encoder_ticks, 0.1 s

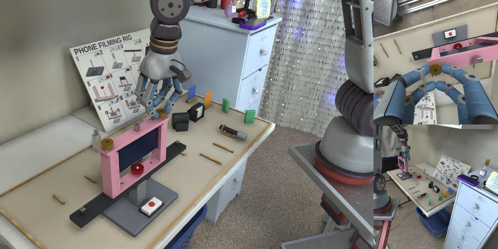R joints 11 19 103 -6 54 -33, 797 -121 1070, 5 -9 -99, 90 43 0, 18, tips 18 -17 147, 18 17 146, -18 6 142, -18 -7 142. Torso joints 420. Base. Camera 940 519 1429, -28 -80 -52, -96 28 7
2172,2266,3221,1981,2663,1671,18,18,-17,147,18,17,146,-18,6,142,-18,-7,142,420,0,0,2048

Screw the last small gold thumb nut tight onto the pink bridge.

2168,2275,3206,1969,2709,2019,3,18,-5,142,18,3,141,-18,4,141,-18,-5,141,420,0,0,2048
